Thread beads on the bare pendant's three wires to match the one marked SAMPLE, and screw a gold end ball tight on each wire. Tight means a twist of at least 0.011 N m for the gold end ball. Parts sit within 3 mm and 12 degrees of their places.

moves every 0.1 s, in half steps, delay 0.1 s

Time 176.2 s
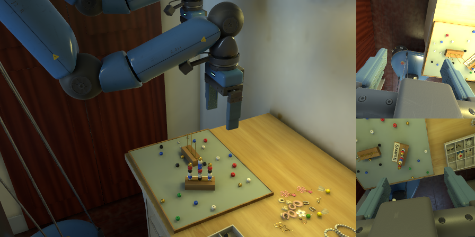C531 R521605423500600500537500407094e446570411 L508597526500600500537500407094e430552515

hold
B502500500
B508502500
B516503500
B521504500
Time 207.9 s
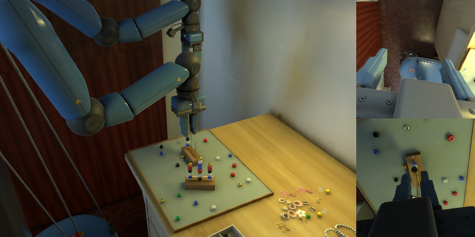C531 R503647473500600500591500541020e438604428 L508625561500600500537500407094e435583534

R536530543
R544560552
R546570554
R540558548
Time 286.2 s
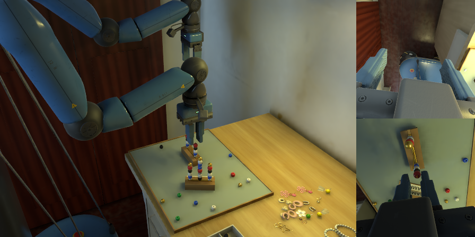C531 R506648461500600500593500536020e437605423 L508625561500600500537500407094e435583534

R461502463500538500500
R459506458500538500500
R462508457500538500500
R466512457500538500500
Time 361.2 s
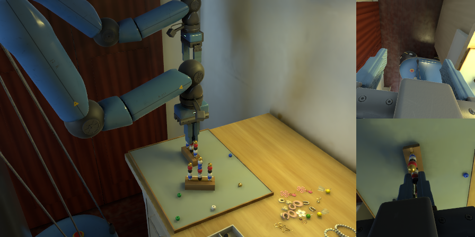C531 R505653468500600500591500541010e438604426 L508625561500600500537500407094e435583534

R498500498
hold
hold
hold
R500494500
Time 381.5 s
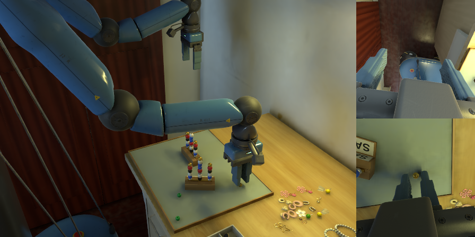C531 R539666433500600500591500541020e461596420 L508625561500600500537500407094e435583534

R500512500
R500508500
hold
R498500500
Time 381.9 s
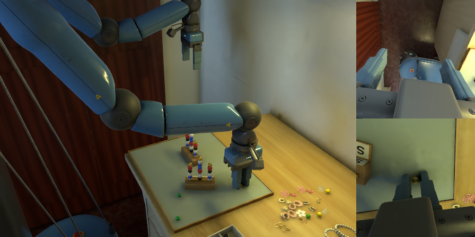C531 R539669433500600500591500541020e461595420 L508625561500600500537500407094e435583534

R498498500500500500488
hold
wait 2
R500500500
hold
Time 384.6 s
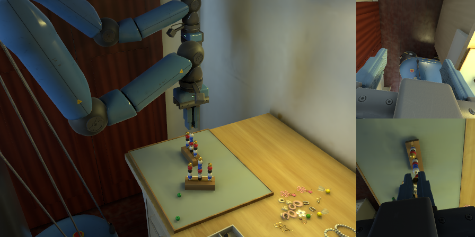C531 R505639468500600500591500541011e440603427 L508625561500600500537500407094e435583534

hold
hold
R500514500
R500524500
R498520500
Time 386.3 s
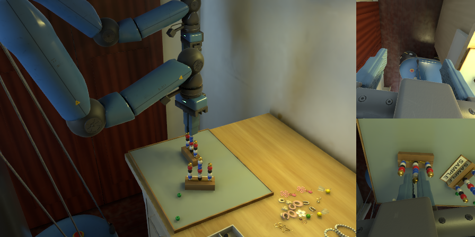C531 R504644468500600500546500411011e439604426 L508625561500600500537500407094e435583534

R500502500500606500500
R500502500500604500500
R500502500500604500500
R500502500500604500500
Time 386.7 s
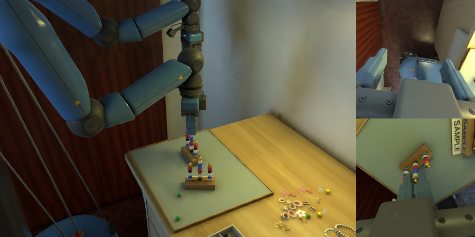C531 R505644468500600500478500402011e439604426 L508625561500600500537500407094e435583534

R498502500502604500500
R498502500502606500500
R500502500500604500500
R500502500500604500500
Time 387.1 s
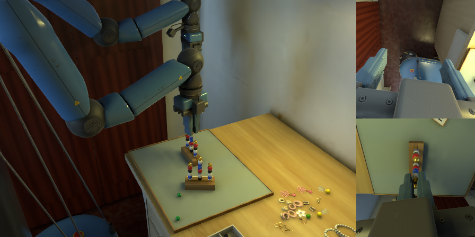C531 R505644468500600500410500456011e438604426 L508625561500600500537500407094e435583534

R500502500500604500500
R500502500500604502500
R498502500500606502500
R498502500500606500500
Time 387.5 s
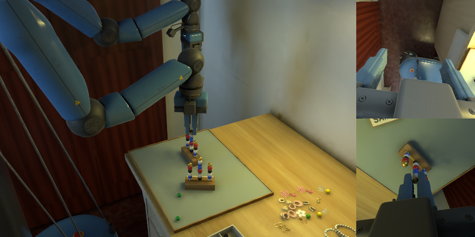C531 R505644468500600500406500534011e439604426 L508625561500600500537500407094e435583534

R500502500500596500500
R500502500500560500500
hold
R500502500500504500500
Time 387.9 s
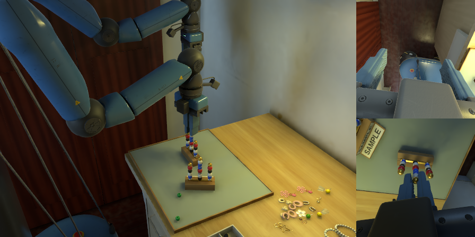C531 R504644468500600500431500572011e439604426 L508625561500600500537500407094e435583534

hold
hold
R500502500500500500506
hold
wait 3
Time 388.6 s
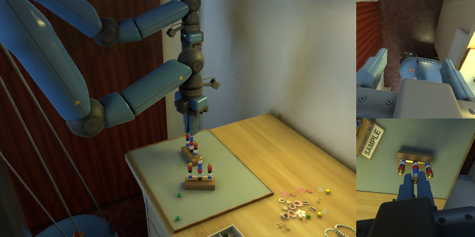C531 R505645468500600500432500573015e439604426 L508625561500600500537500407094e435583534

hold
R498498500500496500500
R498496500500484500500
R500494500500466500500
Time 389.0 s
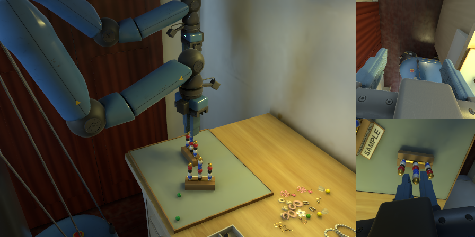C531 R504645468500600500429500571017e439604426 L508625561500600500537500407094e435583534

R500496500500436500500
R500498500500408500500
R500500500500398500500
R500500500500396500500
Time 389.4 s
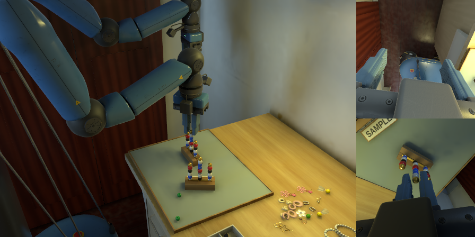C531 R504644468500600500406500533017e439604427 L508625561500600500537500407094e435583534

R500500500500394500500
R500498500500394500500
R500498500500396500500
R500500500500396500500
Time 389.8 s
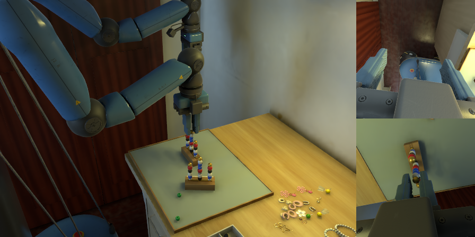C531 R505644468500600500411500454017e439604427 L508625561500600500537500407094e435583534

R500500500502394500500
R498500500500394500500
R500500500500396500500
R500500500500396500500
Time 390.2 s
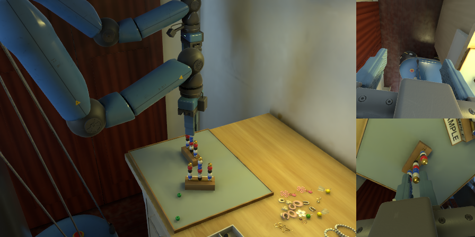C531 R505644468500600500472500404017e439604426 L508625561500600500537500407094e435583534

R500498500500394500500
R498498500500394500500
R500500500500394500500
R500500498500396500500
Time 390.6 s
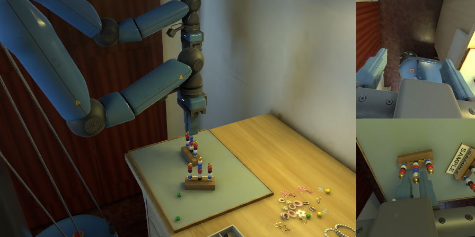C531 R505644468500600500550500414017e439604427 L508625561500600500537500407094e435583534

R500498500500396500500
R500500500500394500500
R500500500500394500500
R500500500500394498500
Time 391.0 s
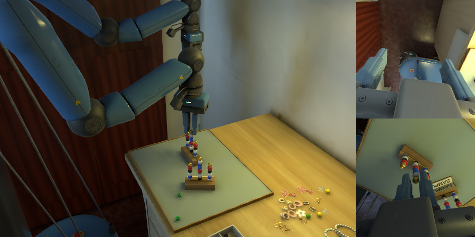C531 R505644468500600500599500487017e439604427 L508625561500600500537500407094e435583534

R498498500500396498500
R498498500500396500500
R500500500500394500500
R500500500500394500500
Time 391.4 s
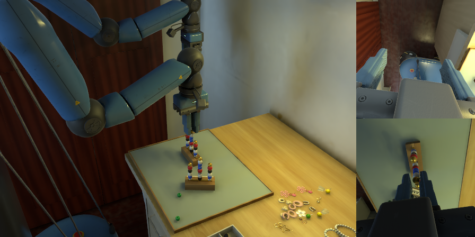C531 R504644468500600500584500554017e439604426 L508625561500600500537500407094e435583534

R500500500500396500500
R500500500500396500500
R500500500500394500500
R500498500500402500500
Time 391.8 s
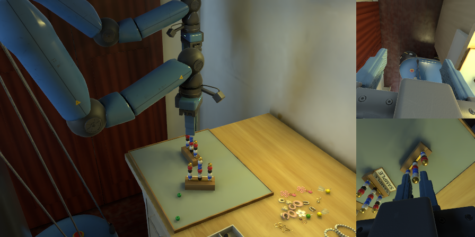C531 R505644468500600500518500598017e439604427 L508625561500600500537500407094e435583534

R500498500500440500500
hold
hold
R498500498500500500493
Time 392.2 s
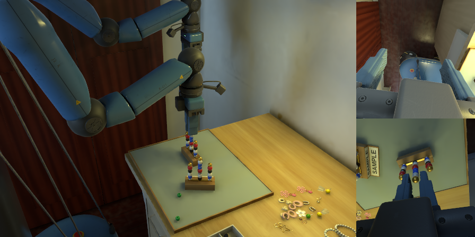C531 R505644468500600500472500596017e439604427 L508625561500600500537500407094e435583534

hold
R500500500
hold
hold
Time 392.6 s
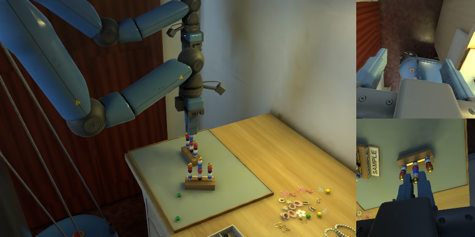C531 R505644468500600500471500596012e439604427 L508625561500600500537500407094e435583534

hold
R500498500500546498497
R500500500500592498500
R498500500500606500500
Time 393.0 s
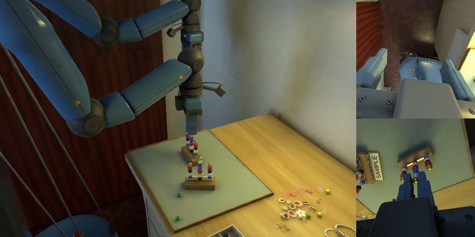C531 R505644468500600500496500600011e439604427 L508625561500600500537500407094e435583534

R498500500500608500500
R500500500500608500500
R500500500502608500500
R500500500502608500500
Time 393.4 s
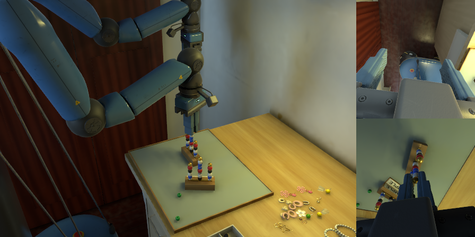C531 R505644468500600500578500563011e438604426 L508625561500600500537500407094e435583534

R500500500500608500500
R500500500500608500500
R500500500500608500500
R500500500500608502500
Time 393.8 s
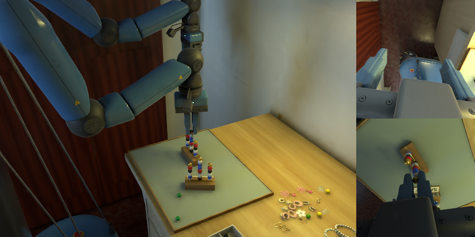C531 R505644468501600500600499495011e438604426 L508625561500600500537500407094e435583534

R500500500500608502500
R500500500500608500500
R498500500500606500500
R498500500500608500500
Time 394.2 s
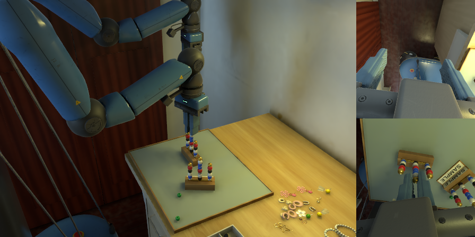C531 R505644468500600500556500417011e439604427 L508625561500600500537500407094e435583534

R500500500500608500500
R500500500500606500500
R500500500500608500500
R500500500500608500500
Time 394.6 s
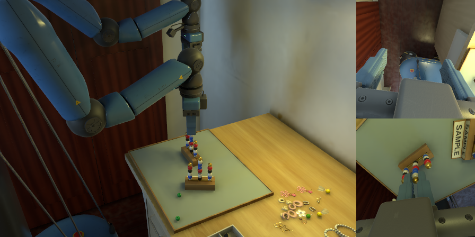C531 R505644468500600500486500401011e439604427 L508625561500600500537500407094e435583534

R500500500500608500500
R500500500502608500500
R500500500502608500500
R498500500500608500500
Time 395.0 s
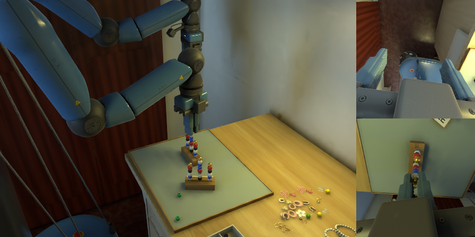C531 R505644468500600500418500443011e439604427 L508625561500600500537500407094e435583534

R500500500500608500500
R500500500500606500500
R500500500500606500500
R500500500500608500500
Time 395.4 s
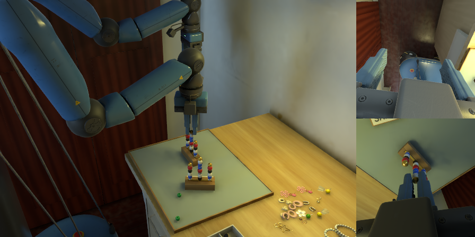C531 R505644468500600500405500532011e439604426 L508625561500600500537500407094e435583534

R498500500500600500506
R498500500500562500500
hold
R500500500500502500500
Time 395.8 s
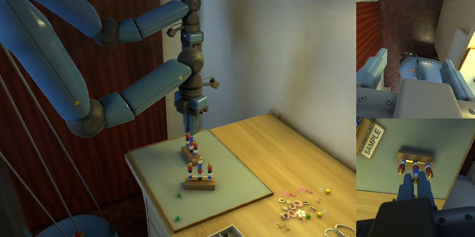C531 R504644468500600500431500573012e438604426 L508625561500600500537500407094e435583534

hold
hold
R500498500500484500500
R500498500500464500500
R500498500500434500500
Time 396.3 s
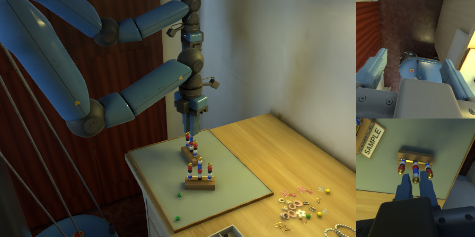C531 R504644468500600500425500566017e439604426 L508625561500600500537500407094e435583534

R500500500500408500500
R500500500500396500500
R500498500500394500500
R500498500500394500500
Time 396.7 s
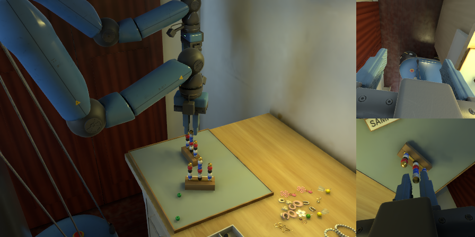C531 R505644468500600500400500503017e439604427 L508625561500600500537500407094e435583534

R500500500500392500500
R498500500500392500500
R498500500500394500500
R500500500500394500500
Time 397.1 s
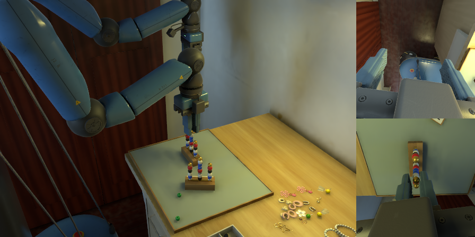C531 R505644468500600500423500436017e439604427 L508625561500600500537500407094e435583534

R500500500500394500500
R500498500500394500500
R500498500500392500500
R500500500500392500500
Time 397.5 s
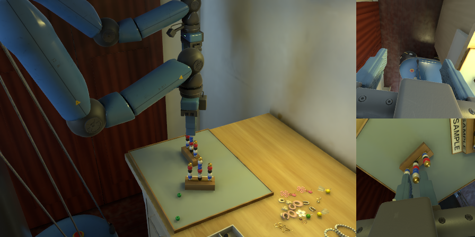C531 R505644468500600500494500400017e439604427 L508625561500600500537500407094e435583534

R500500500500394500500
R498500500500394500500
R500498500500392500500
R500498500500394500500
